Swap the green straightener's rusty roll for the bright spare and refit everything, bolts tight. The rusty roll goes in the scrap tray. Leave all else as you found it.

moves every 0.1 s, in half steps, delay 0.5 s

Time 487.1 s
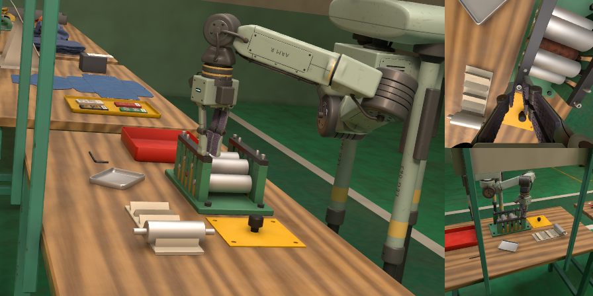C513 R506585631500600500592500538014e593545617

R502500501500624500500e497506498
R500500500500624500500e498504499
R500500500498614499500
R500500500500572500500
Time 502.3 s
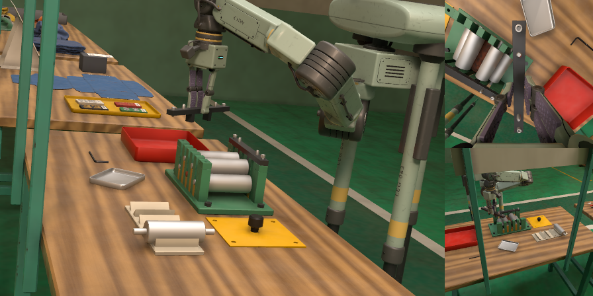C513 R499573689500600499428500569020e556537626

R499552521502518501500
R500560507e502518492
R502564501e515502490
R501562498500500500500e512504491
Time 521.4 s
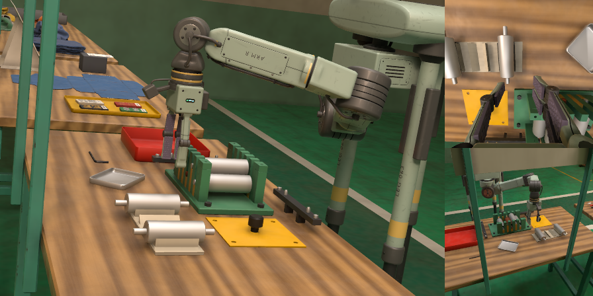C513 R494587620499600499468501595053e583545617

R553510571503500499500
R536528549
R518548525
R507560509
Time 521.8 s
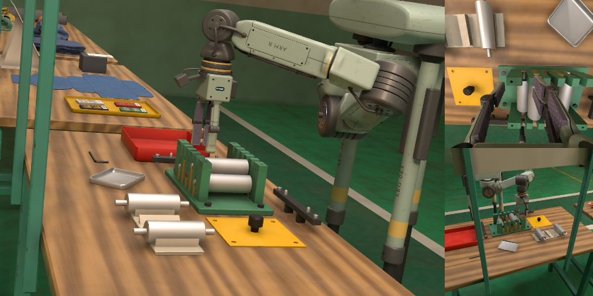C513 R508583640500600498469501595053e594541619

R499552502
R500540500
R500520500
R500506500
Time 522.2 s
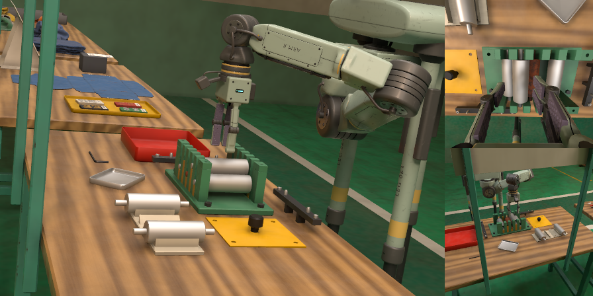C513 R516589651500600499469501595053e600542619

hold
R500500500500502500460
R500500500500502500460
R500500500500500500460
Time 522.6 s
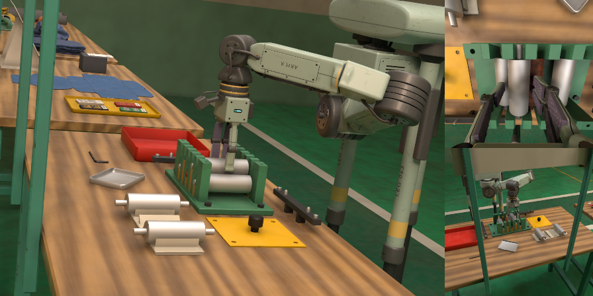C513 R517597651500600500469500595053e600546618

R500500500500500500460
R500500500500500500460
hold
hold
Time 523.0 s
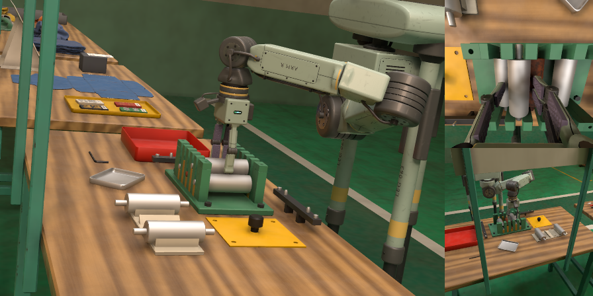C513 R516597651500600500470500595047e600546618

hold
hold
hold
R500478500
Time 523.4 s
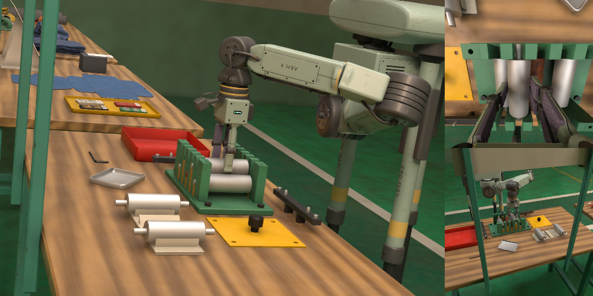C513 R516597651500600500470500595039e600546618

R500456500
R500438500
R500430500
R499440497
R496454491
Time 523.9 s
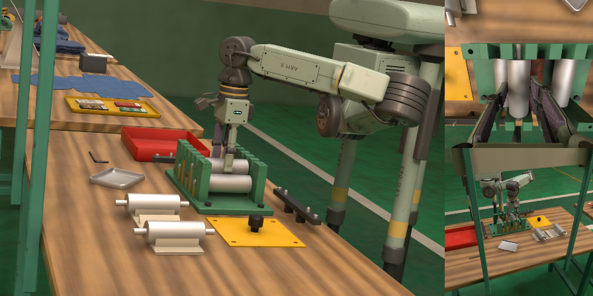C513 R517596651500600500470500595039e600546618

R486466468
R474472442
R466482420500498500500
R462490408
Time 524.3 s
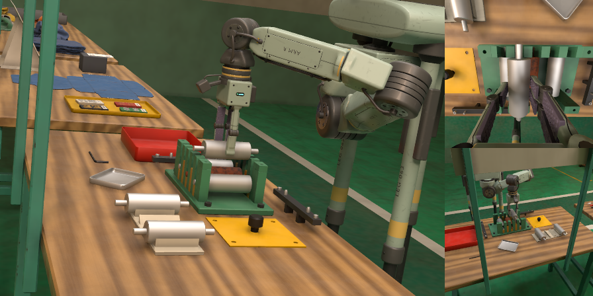C513 R516584651500600500470500595039e599540620

R459494405
R460494406
R460494404499498502500
R460498404
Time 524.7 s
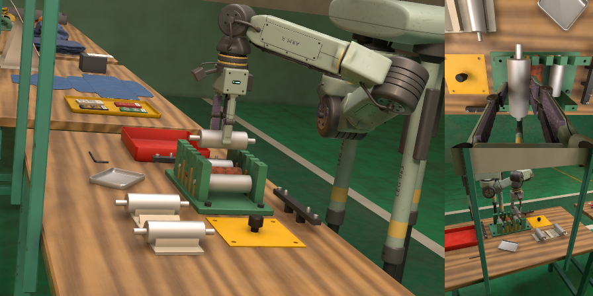C513 R512580640501600500470500595039e597540619

R460506406
R460516406
R460528411
R462536415497498501500
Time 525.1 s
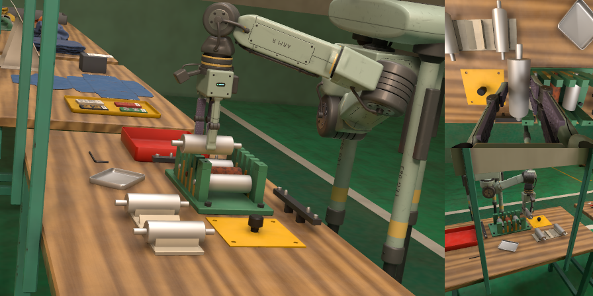C513 R503580620501600501469500595039e590542618

R465540421
R471544431
R480548455
R490550478
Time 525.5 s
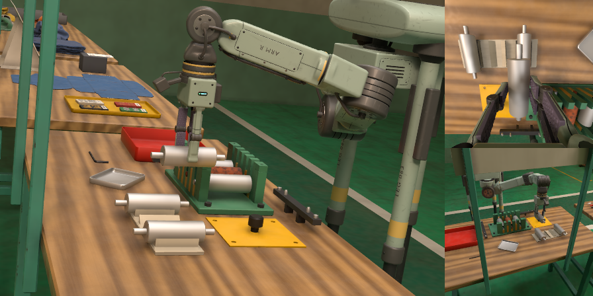C513 R495584600500600501468499595039e580546617

R497548493
R501538498
R502520501
hold
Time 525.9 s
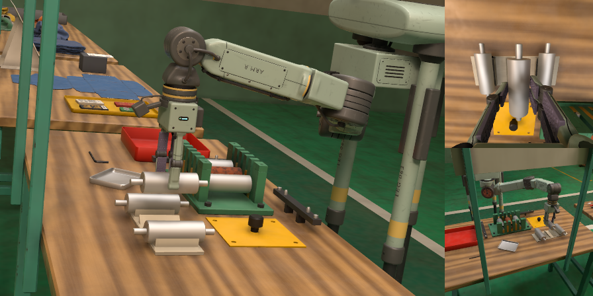C513 R489595586501600500467500594039e572551617

R499490502
hold
hold
hold
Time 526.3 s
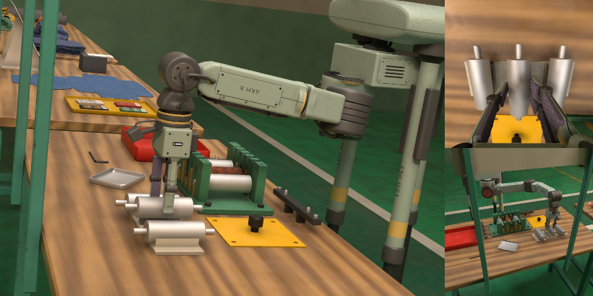C513 R488605585500600500467500595039e572556616

hold
hold
R502490501
hold
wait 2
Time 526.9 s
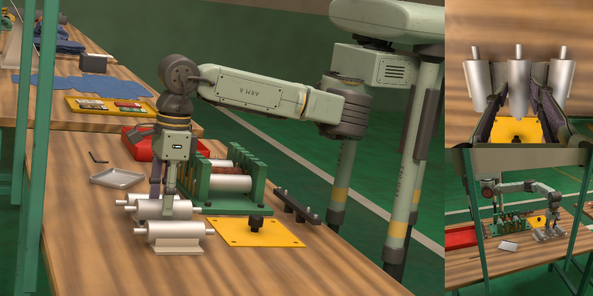C513 R488605585500600500467500595039e572556616

R499500502
R501506503
R502512501
R503508499
R500502500
R500502500500500500514
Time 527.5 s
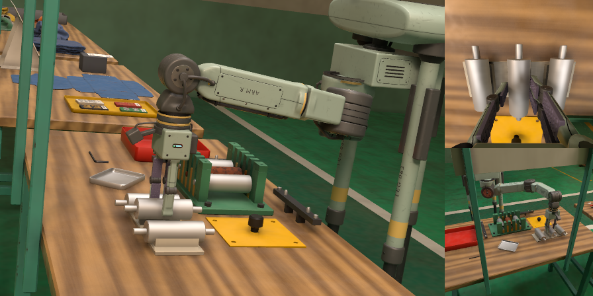C513 R488605585500600500467500595039e572556616

hold
R502496501
hold
hold
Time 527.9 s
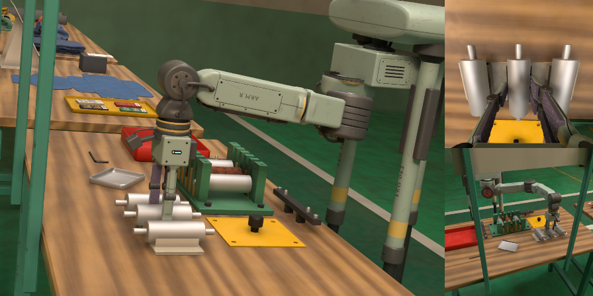C513 R488608585500600500467500595039e573558616

hold
hold
hold
hold
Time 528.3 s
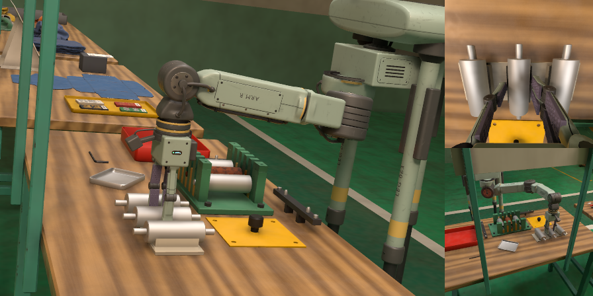C513 R488608585500600500468500595053e573557616

hold
R500502500
hold
R498502499
hold
R500500500
R500496500
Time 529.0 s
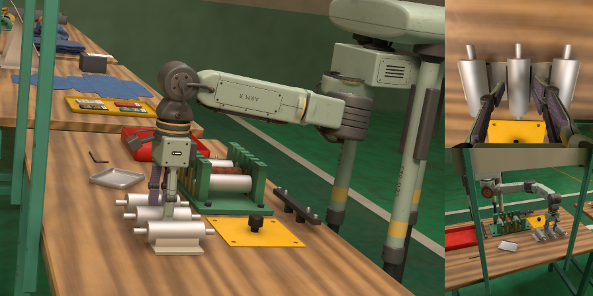C513 R488608585500600500467500595053e573558616

R500478500
R500460500
R501452503
R504458509
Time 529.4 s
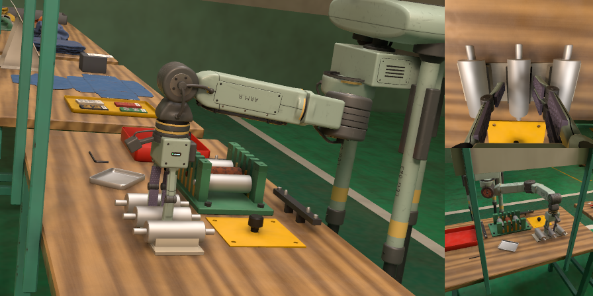C513 R488608585500600500467500595053e572558616

R512458535
R523454563e538480499
R532452587e548480498
R537456599500502500500
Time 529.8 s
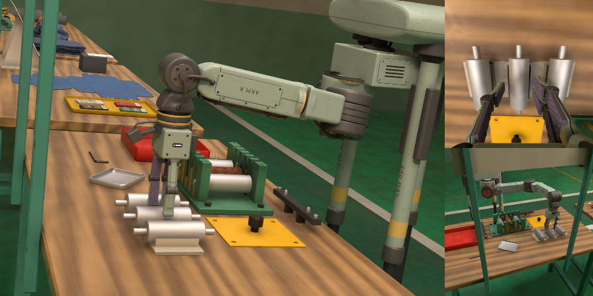C513 R488602585500600500467500595053e572554616

R537462606
R538466611
R539476614
R539484614
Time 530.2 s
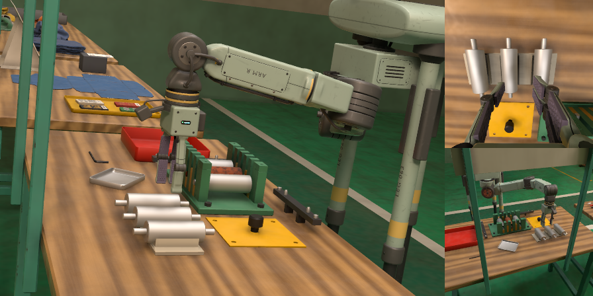C513 R492592597500600499468501595053e579550616

R543492616
R541496615503502499500
R541498615
R539498610
